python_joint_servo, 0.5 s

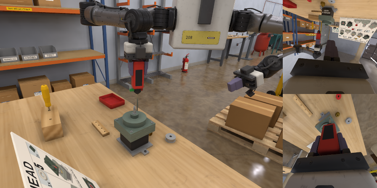R joints 95 66 -98 115 91 -86 34, 459 -341 290, 0 0 -100, -25 97 0, 42. L joints 84 45 -114 121 23 -6 50, 443 37 230, 23 -88 -42, 97 25 0, 0. Torso joints 475. Base. Camera 1073 -327 467, -91 0 -41, -1 100 2
right.servo_j([1.660, 1.150, -1.714, 2.002, 1.582, -1.502, 0.593])
right.gripper.move(0.042)
left.servo_j([1.470, 0.788, -1.988, 2.107, 0.401, -0.100, 0.872])
left.gripper.move(0.000)
torso.move(0.475)
base.move(0.000, 0.000, 0.000)

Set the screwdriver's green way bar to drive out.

right.servo_j([1.647, 1.154, -1.723, 2.013, 1.558, -1.482, 0.603])
right.gripper.move(0.032)
left.servo_j([1.474, 0.791, -1.990, 2.112, 0.402, -0.100, 0.873])
torso.move(0.474)
